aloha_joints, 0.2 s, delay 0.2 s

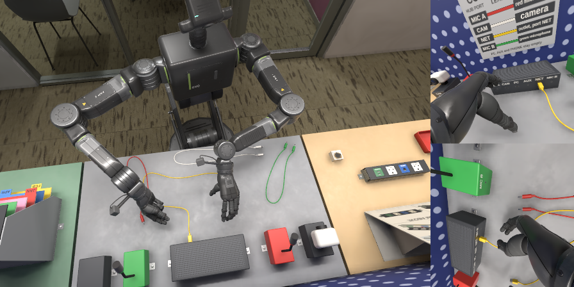R joints 97 73 -100 103 -92 45 -23, 558 -319 920, 67 67 -31, -3 -40 -92, 24, tips 17 47 122, 21 86 126, 4 86 125, -9 33 67, -19 34 61. L joints 90 9 -93 90 -151 66 -72, 582 -120 932, 29 -39 -87, -96 -11 -27, 96, tips 15 12 123, 21 -106 124, 4 -106 125, -13 -107 122, -28 -104 102. Torso joints 245. Base. Camera 750 -212 1851, -41 17 -90, 34 94 2
[1.568, 0.158, -1.631, 1.572, -2.643, 1.154, -1.255, 1.00, 0.015, 0.012, 0.123, 0.021, -0.106, 0.124, 0.004, -0.106, 0.125, -0.013, -0.107, 0.122, -0.028, -0.104, 0.102, 1.685, 1.268, -1.754, 1.796, -1.606, 0.782, -0.410, 0.25, 0.017, 0.047, 0.122, 0.021, 0.086, 0.126, 0.004, 0.086, 0.125, -0.009, 0.033, 0.067, -0.019, 0.034, 0.061, 0.245, 0.000, 0.000, 0.000]

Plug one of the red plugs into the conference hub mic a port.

[1.570, 0.152, -1.631, 1.571, -2.643, 1.160, -1.253, 1.00, 0.015, 0.012, 0.123, 0.021, -0.106, 0.124, 0.004, -0.106, 0.125, -0.013, -0.107, 0.122, -0.028, -0.104, 0.102, 1.684, 1.275, -1.753, 1.797, -1.600, 0.779, -0.417, 0.25, 0.017, 0.047, 0.121, 0.021, 0.085, 0.126, 0.004, 0.086, 0.125, -0.009, 0.033, 0.067, -0.019, 0.034, 0.061, 0.245, 0.045, 0.073, -0.179]
